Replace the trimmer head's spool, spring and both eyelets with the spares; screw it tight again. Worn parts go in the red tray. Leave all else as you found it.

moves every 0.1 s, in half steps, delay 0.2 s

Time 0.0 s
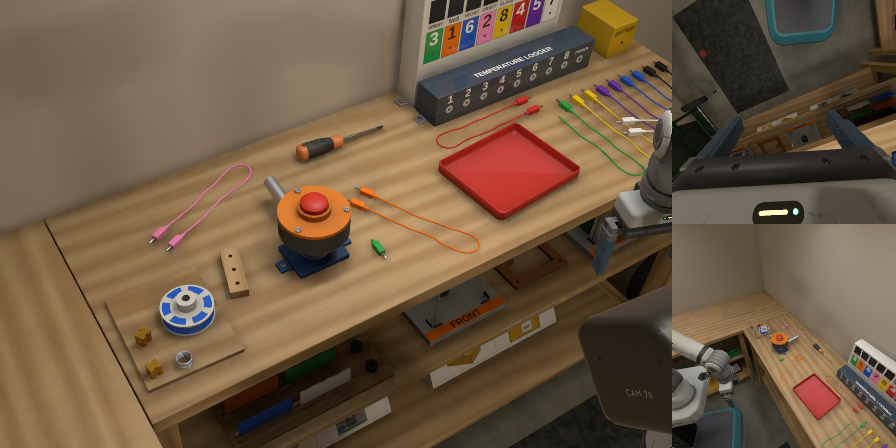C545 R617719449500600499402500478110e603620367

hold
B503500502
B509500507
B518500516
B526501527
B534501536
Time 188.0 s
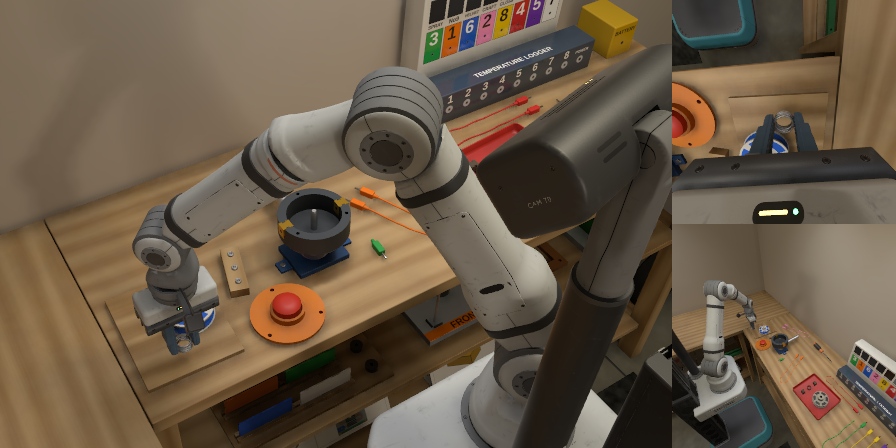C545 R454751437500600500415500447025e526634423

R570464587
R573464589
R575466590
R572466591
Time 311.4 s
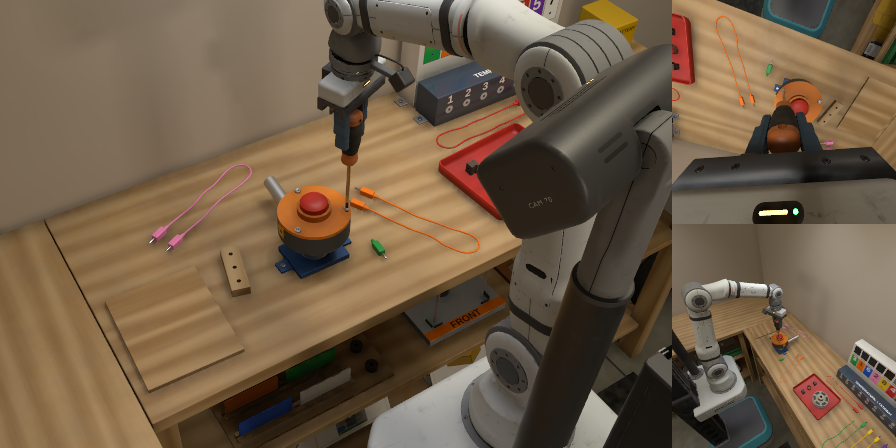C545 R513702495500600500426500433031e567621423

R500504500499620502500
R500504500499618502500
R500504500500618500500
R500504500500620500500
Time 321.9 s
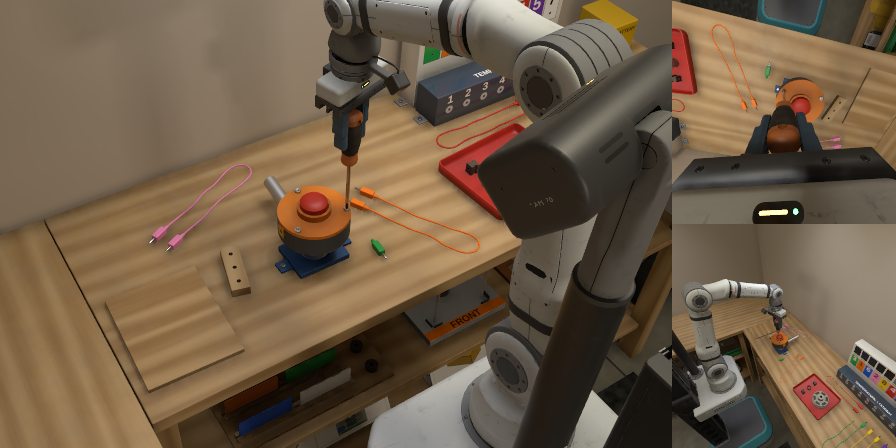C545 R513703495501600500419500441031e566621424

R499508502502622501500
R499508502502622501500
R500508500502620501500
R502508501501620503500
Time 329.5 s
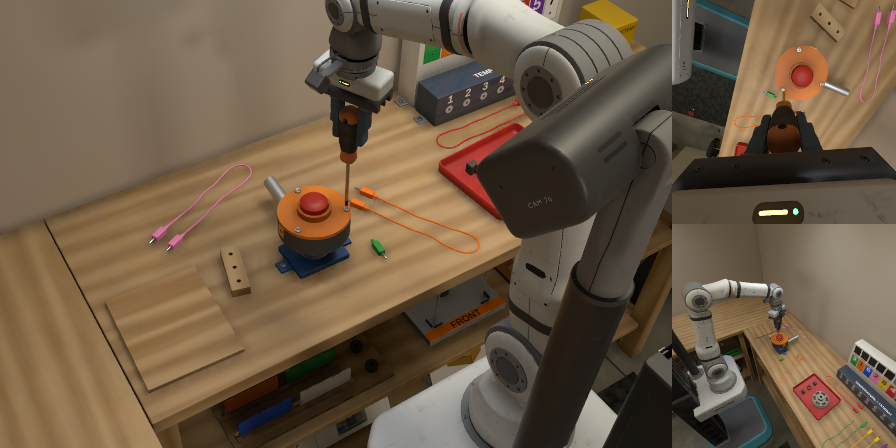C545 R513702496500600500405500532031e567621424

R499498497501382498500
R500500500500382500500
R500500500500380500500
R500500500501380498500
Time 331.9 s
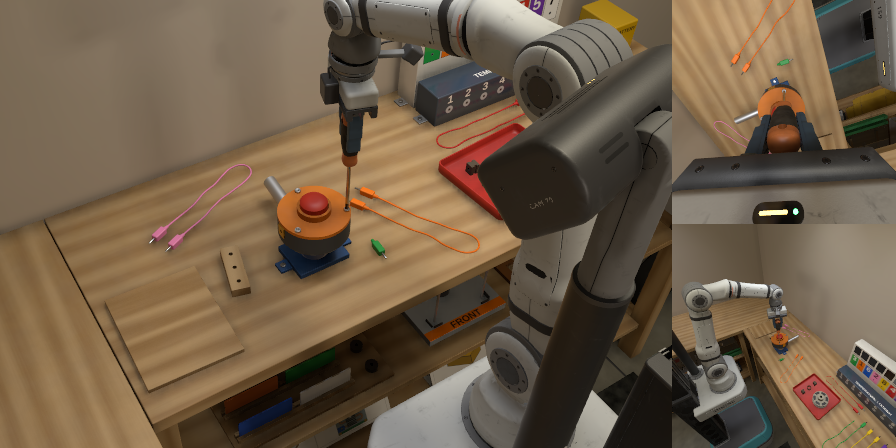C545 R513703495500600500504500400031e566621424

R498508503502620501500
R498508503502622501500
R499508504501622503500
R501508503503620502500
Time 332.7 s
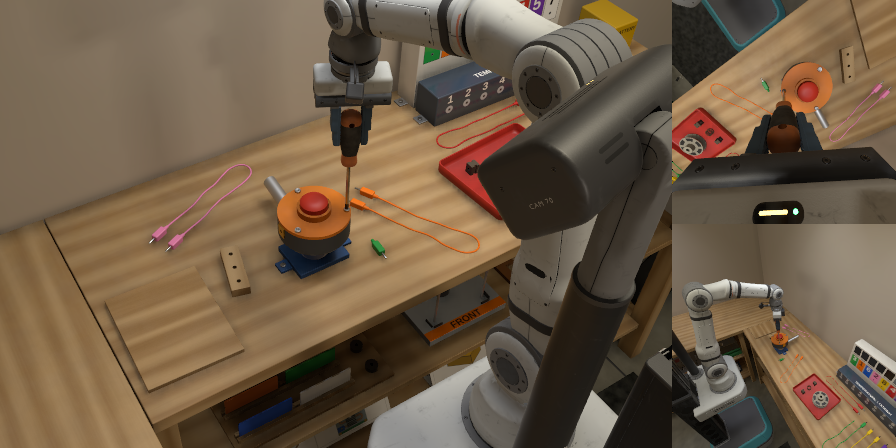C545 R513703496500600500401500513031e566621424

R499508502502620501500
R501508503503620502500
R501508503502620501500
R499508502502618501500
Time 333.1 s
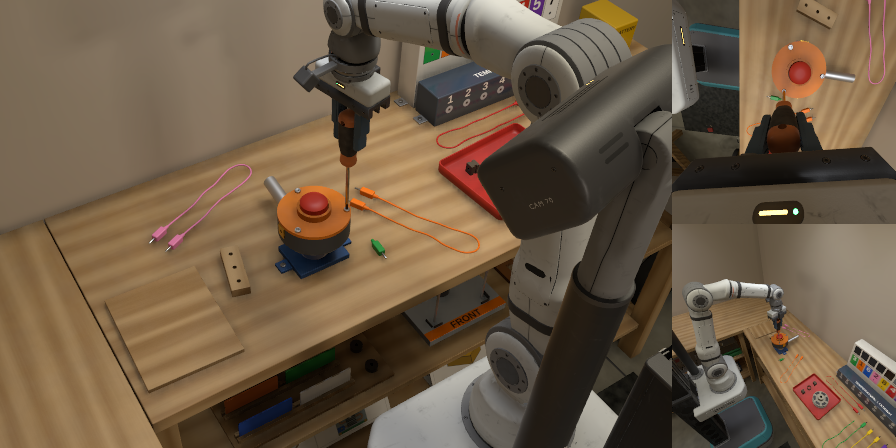C545 R513703496500600499445501584031e566621424

R499508502502608501500
R499508502502568501500
hold
R499508502502506501500
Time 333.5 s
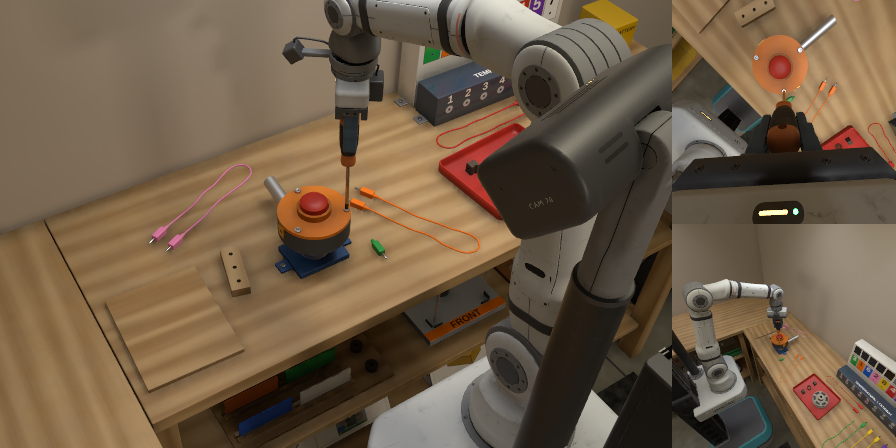C545 R513703496500600499514501599031e566621424

hold
hold
R500500500
R498494499502494501500
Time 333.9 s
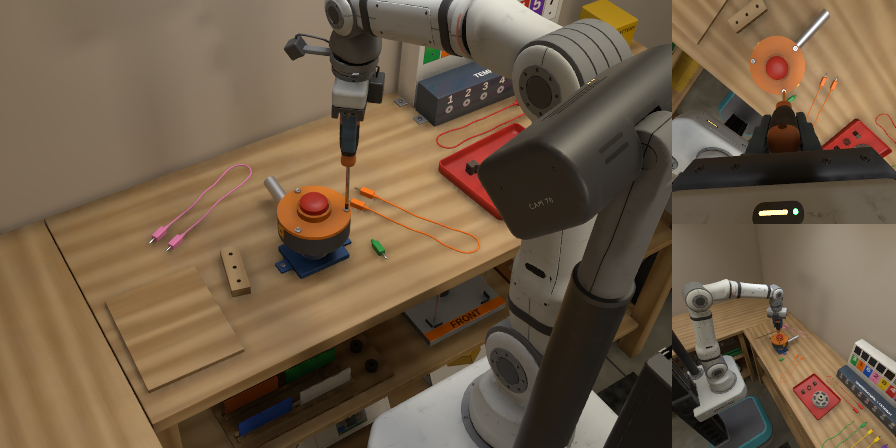C545 R513703496500600499514501599031e566621424

R498492499503456499500
R500490500502416501500
R500494500500392500500
R501498503500384500500
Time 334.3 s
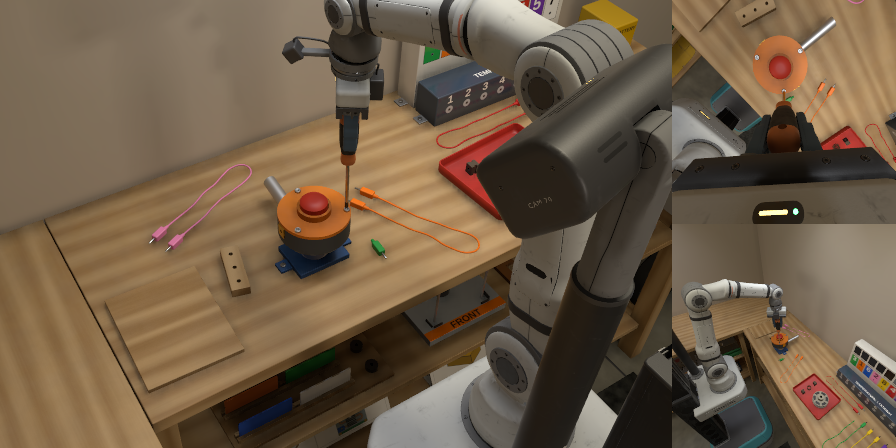C545 R513702495500600500483499599031e567621423

R499500502501382498500
R500500500501382498500
R500500500499382497500
R500500500499382497500
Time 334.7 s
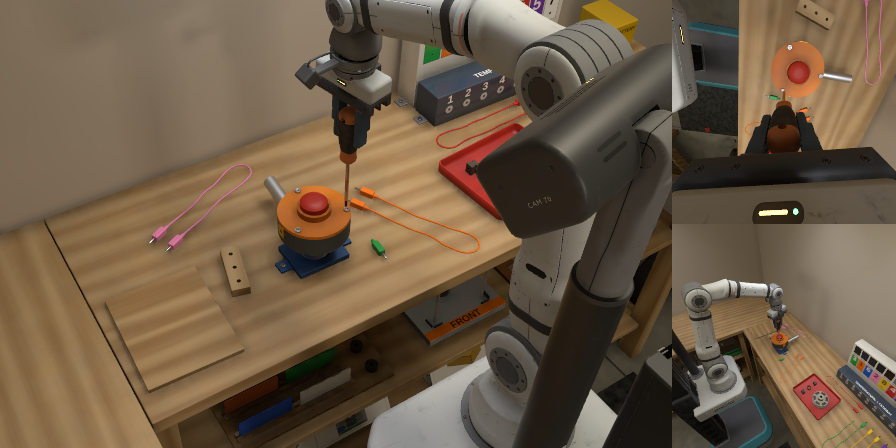C545 R513702496500600501415499552031e567621423

R498500499500382500500
R498500499500382500500
R500498500501382498500
R500500500501380498500
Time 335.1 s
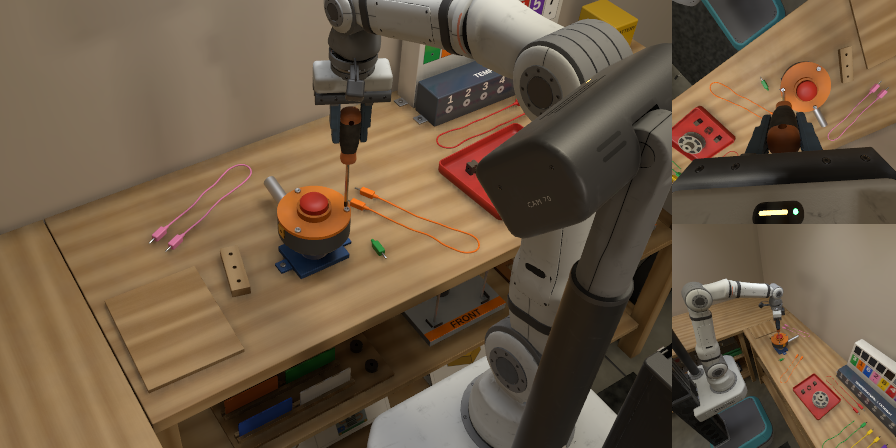C545 R513702496500600500405500469031e567621423

R501500498500380500500
R501498498500382500500
R500498500501382498500
R500500500501382498500
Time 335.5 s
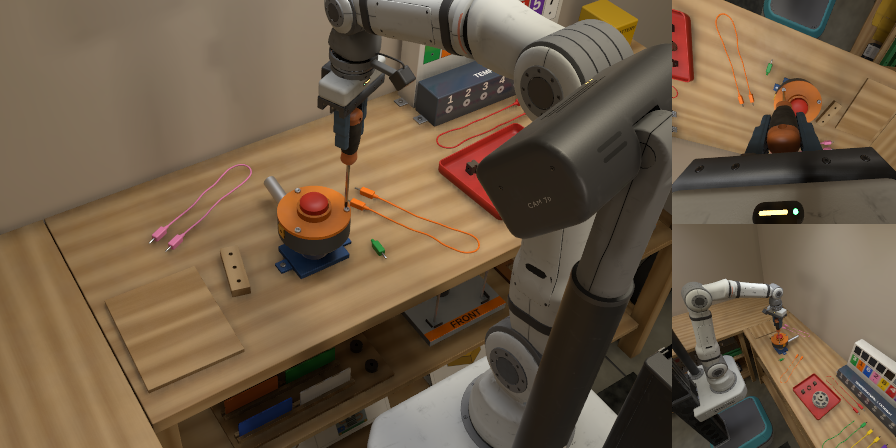C545 R513702495499600500463500407031e567621423

R501500498501382498500
R501500498501382498500
R501498498501382498500
R500500500500382500500
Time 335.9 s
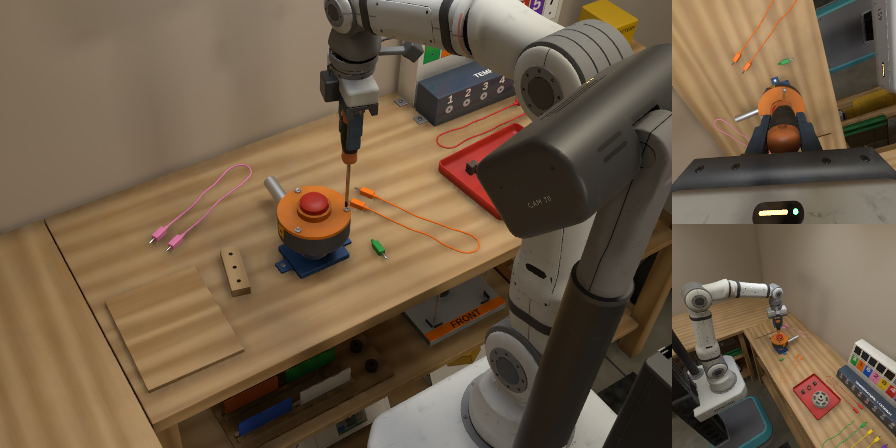C545 R513702495500600500547500412031e567621423

R500502500500386500500
R500504500501396498500
R500508500501434498500
R500512500
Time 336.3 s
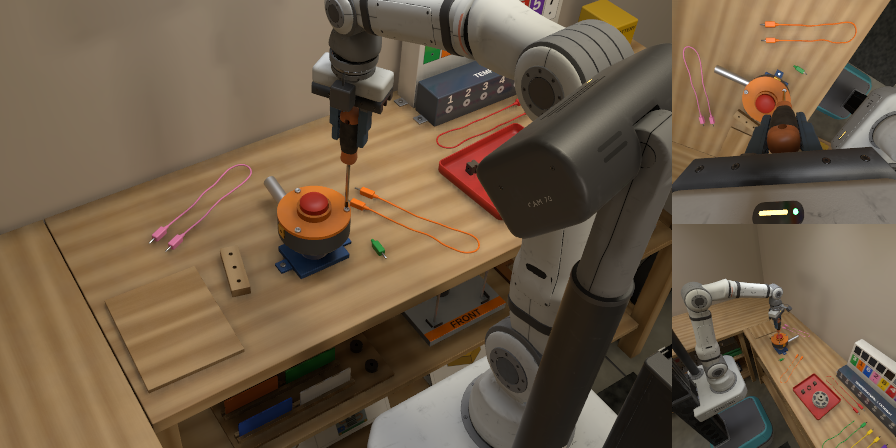C545 R513703495500600500597500475031e567621423

hold
hold
R499506502499534502500
R499506502499570502500
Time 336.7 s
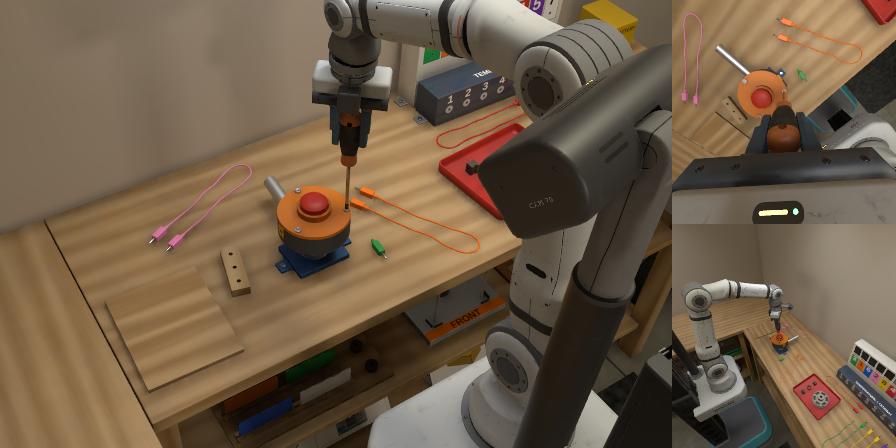C545 R513703495500600500599500483031e567621423

R500506500501586503500
R498506499502588501500
R497506501500588500500
R498506503499586502500
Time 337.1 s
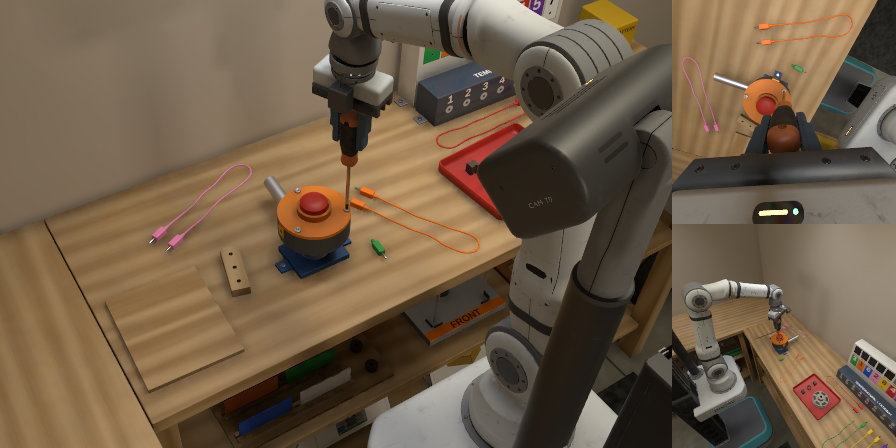C545 R513703495500600501576500436031e567621423

R499506502499586502500
R499506502501588503500
R499506502501588503500
R499506502501588503500
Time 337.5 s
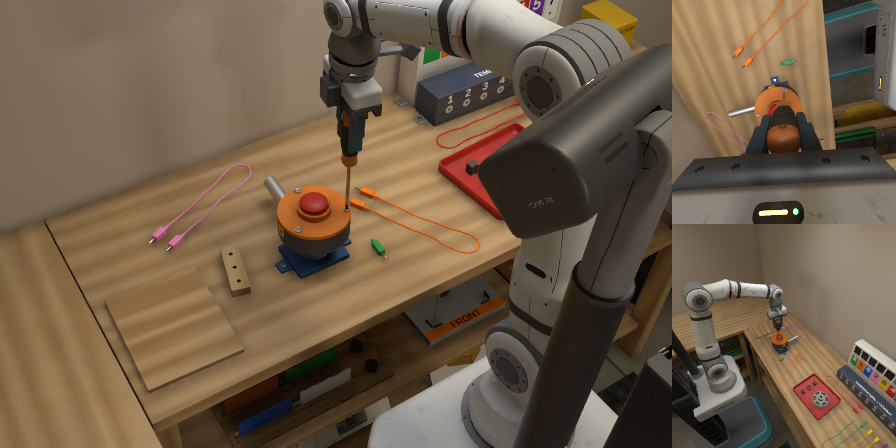C545 R513703495500600500517500401031e567621424

R499506502501588503500
R499506502501590503500
R499508502501590503500
R498508503499586502500
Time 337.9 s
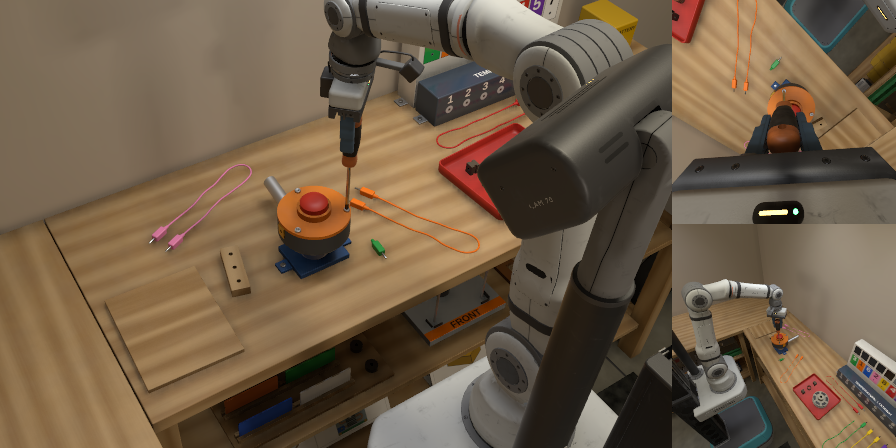C545 R513703495500600500464500407031e567621424

R499500502500500500500
hold
hold
hold
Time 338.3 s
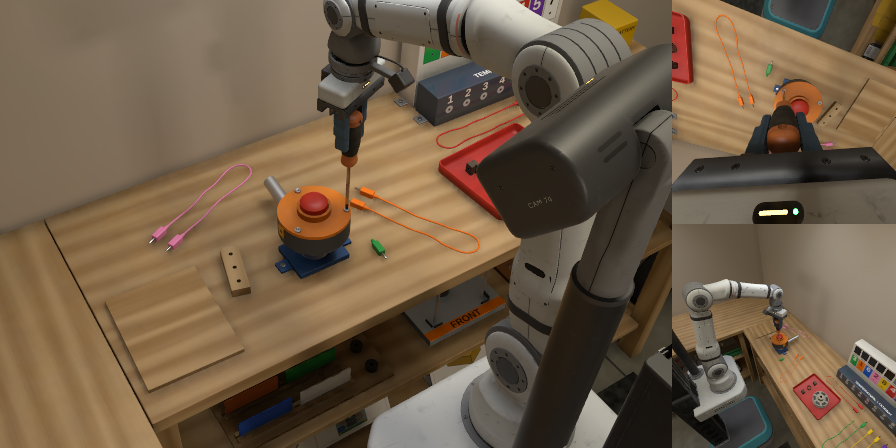C545 R513703496500600500449500414031e566621424

hold
R500498500500500500507
R500492500
R501484503502498501500
R504476515502492501500
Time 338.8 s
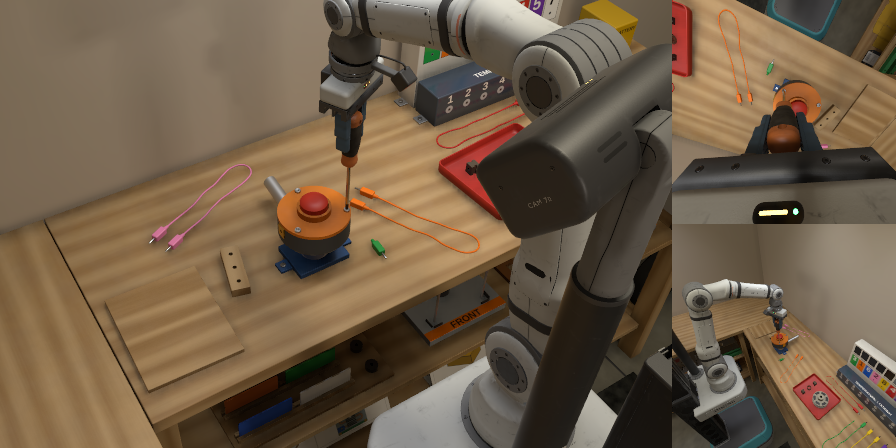C545 R513703495500600500449500414031e567621424

R508474534500486500500
R515484568498474499500
R521496598501462498500
R526506616501454498500
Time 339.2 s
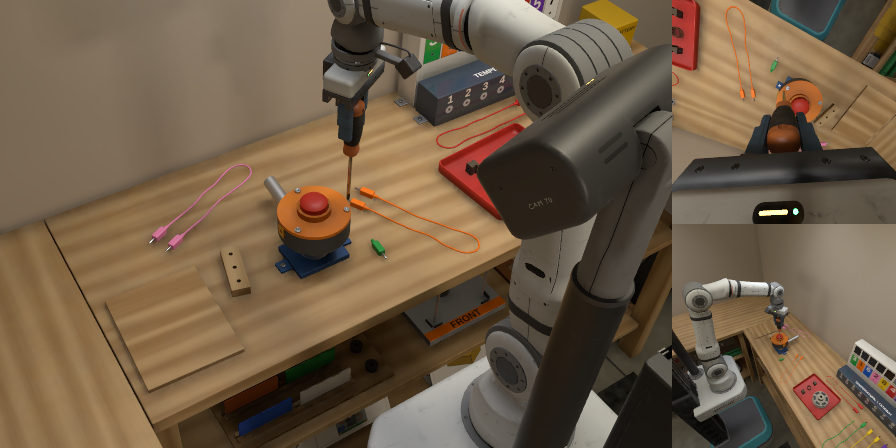C545 R514698501500600500456500410032e565622427

R529508620501452498500
R529508623500452500500
R528508624502450501500
R529508623503450499500
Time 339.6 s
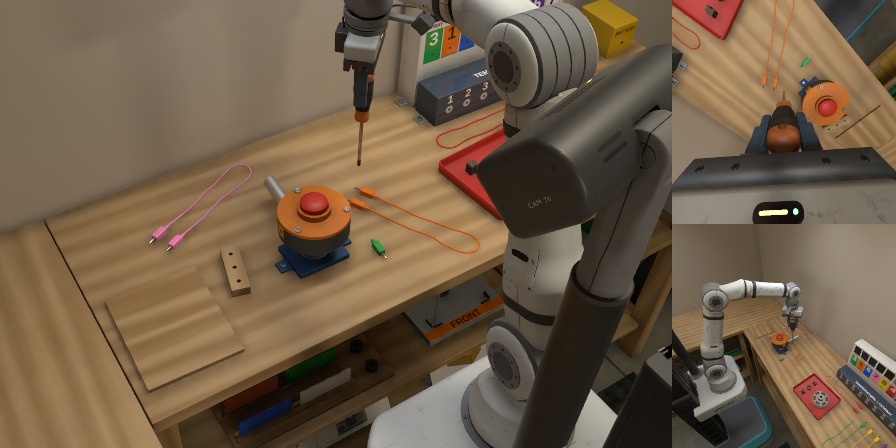C545 R520699525500600500488500401032e560627445

R529508623503450499500
R529508623501452498500
R526512623501452498500
R516524614504458493500
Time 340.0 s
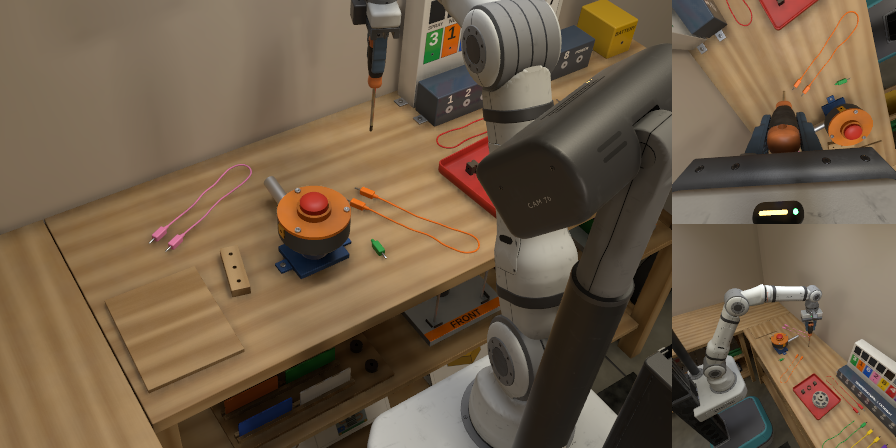C545 R526701551500600500525500403032e557639467

R504542599510468485500
R486562575516482472500
R469578551522492464500
R455578521525498459500
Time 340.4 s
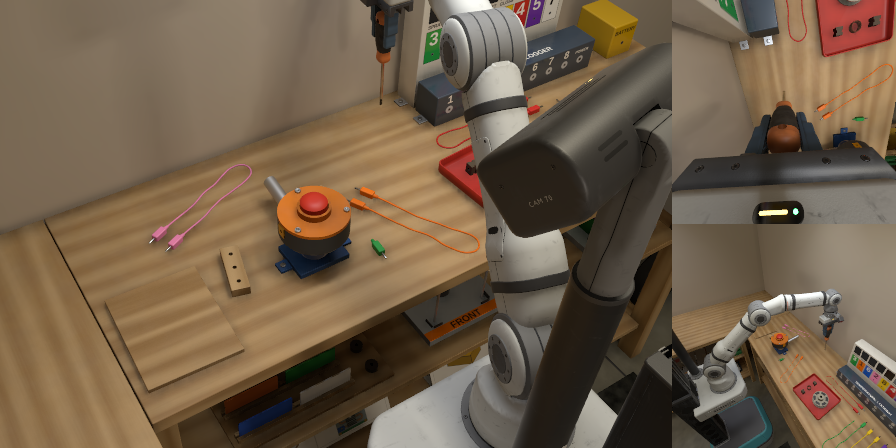C545 R529708574507600504550500413032e552655484

R448572495527500456500
R448566477529500457500
R448566470529500457500
R452570471527500456500
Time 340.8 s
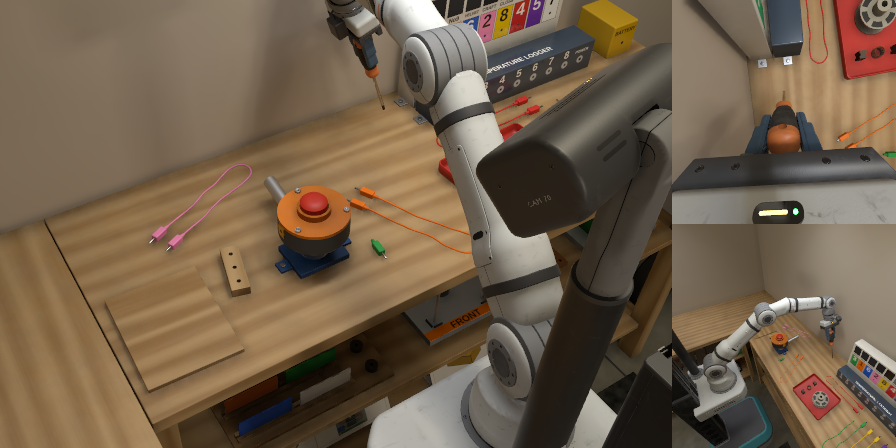C545 R520724577536591522552500414032e538659482

R456574473526500457500
R465568477520500466500
R473560482514500476500
R477556485509500487500
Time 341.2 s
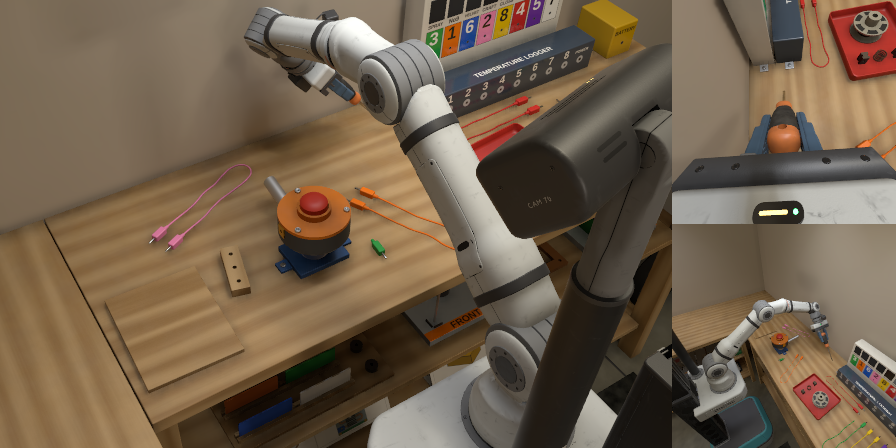C545 R510739572562569537552500414032e524668480

R474558485
R475562483
R477564485
R480558487
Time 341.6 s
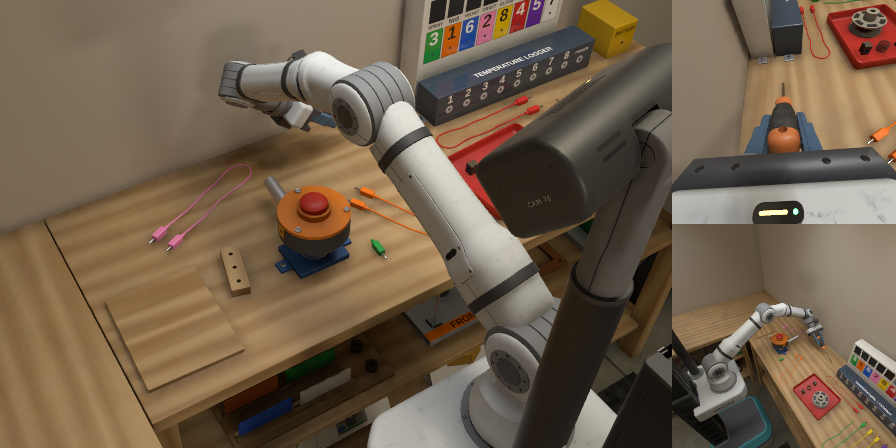C545 R505752569568561541552501414032e518676481

R487548491
R493532496
R497520498500500500518
hold
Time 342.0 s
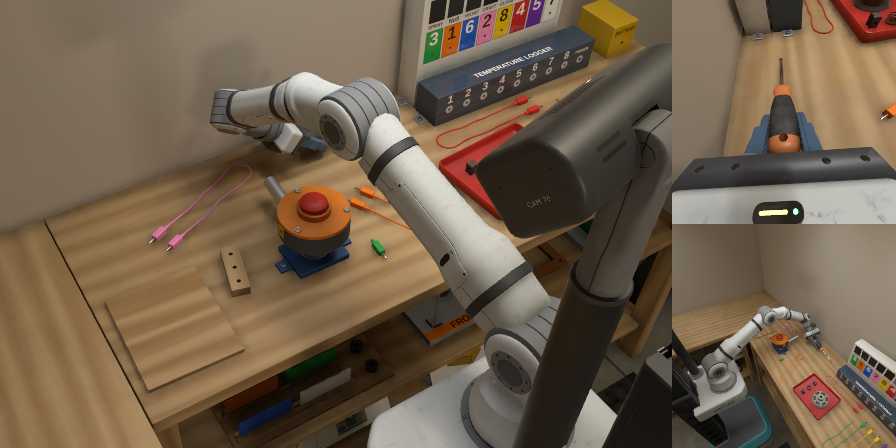C545 R501763566568561541552501414032e515682481

hold
R499498497499500502500
hold
R500500500
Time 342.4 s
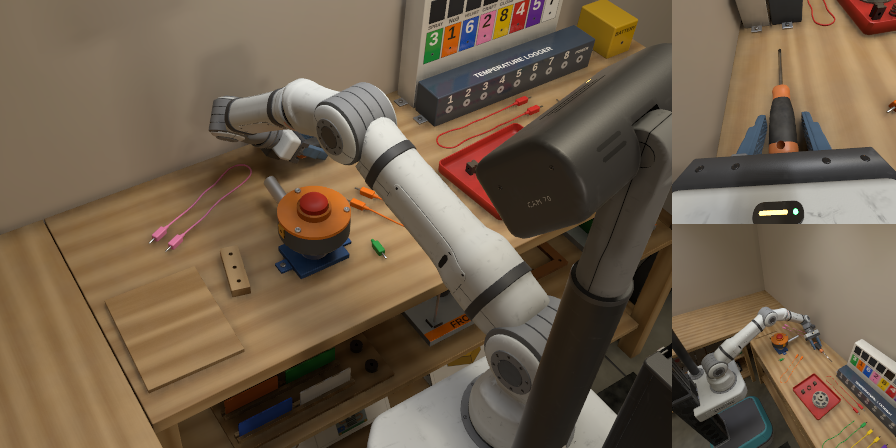C545 R501765566568561541552501414050e514683481

hold
hold
R500498500
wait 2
R500490500
R501480498500500500540
R501462498497500505500
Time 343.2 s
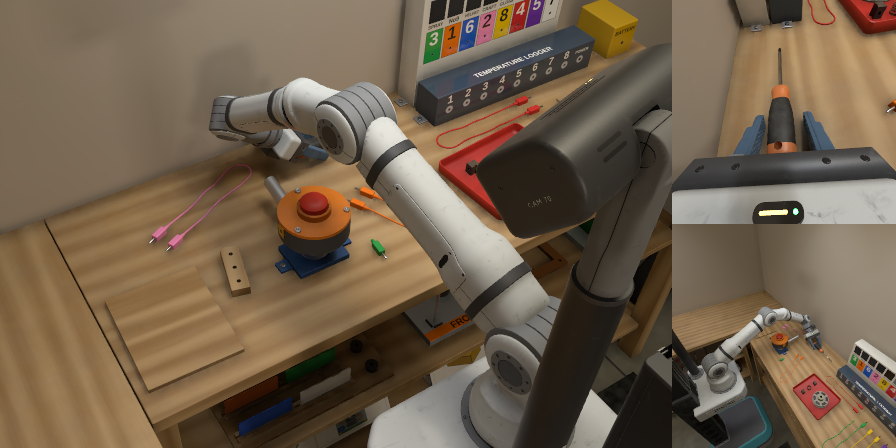C545 R501765566567562541552500414050e515682481

R499446497493500510500
R497426498485500523500
R495414497478500536500
R493408496474500543500
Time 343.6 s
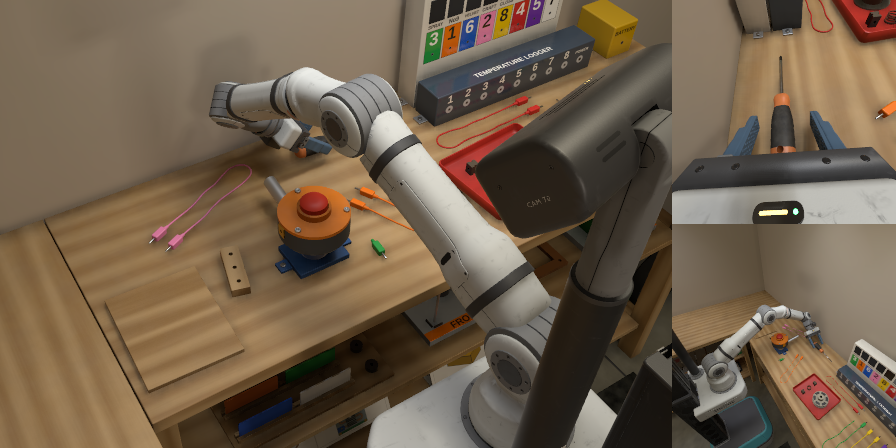C545 R500756566564566539552500414076e519674479

R492414494474500543500
R493434496480500534500
R497456498487500523500
R497480498493500510500
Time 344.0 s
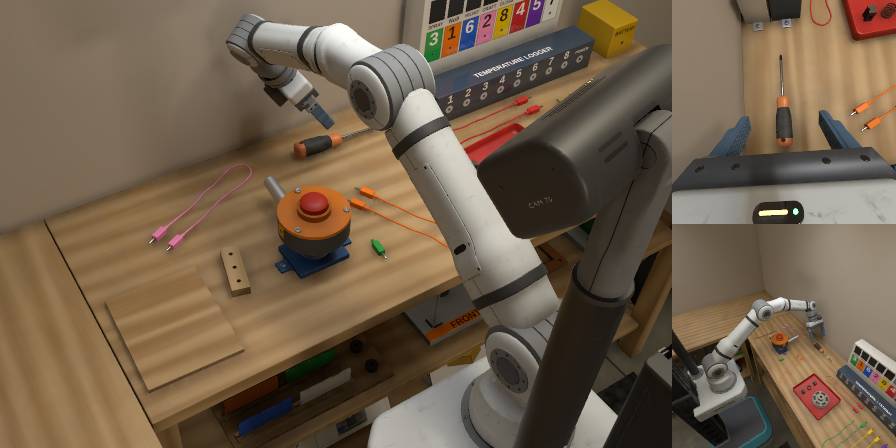C545 R499737565540588525552500415090e529661478

hold
R500500500
hold
hold
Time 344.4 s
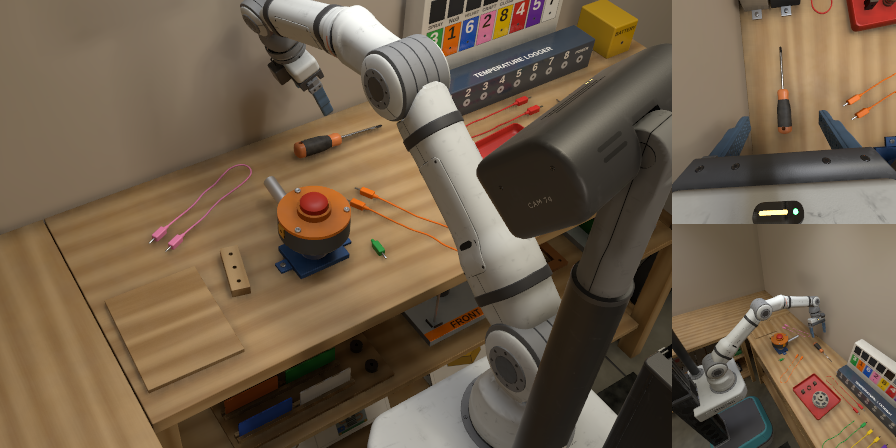C545 R498734564534592521552500415090e530660478

hold
hold
hold
hold
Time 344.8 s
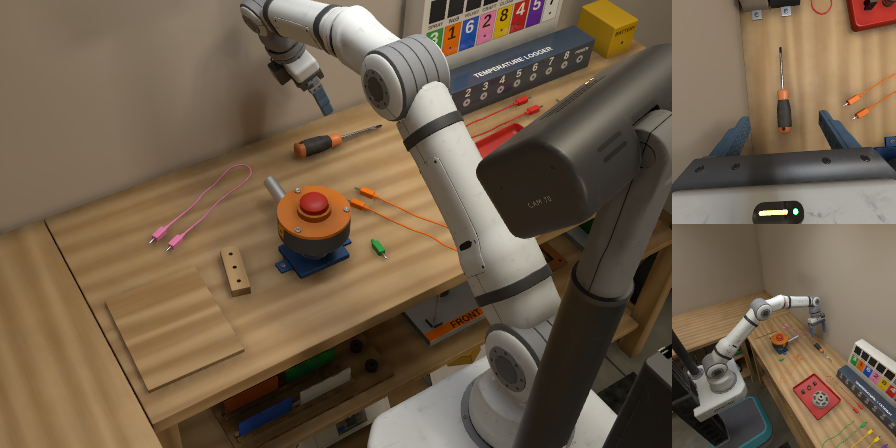C545 R498733564534592521552500415090e530660478

hold
hold
hold
hold
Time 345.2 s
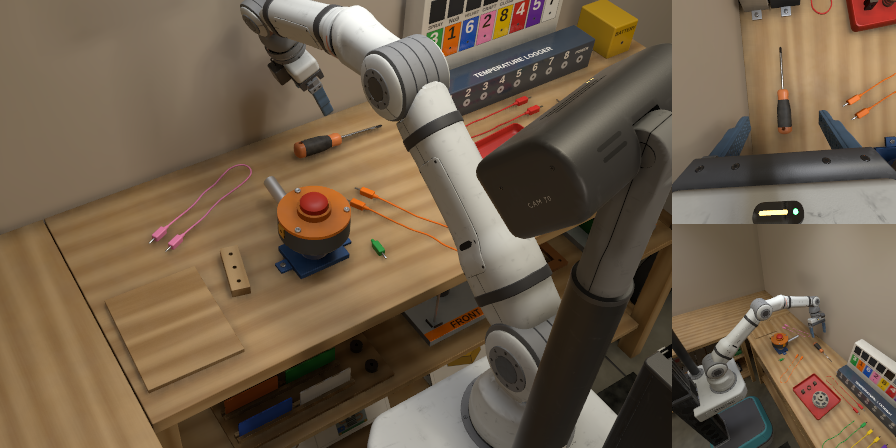C545 R498733564534592521552500415090e530660478

done
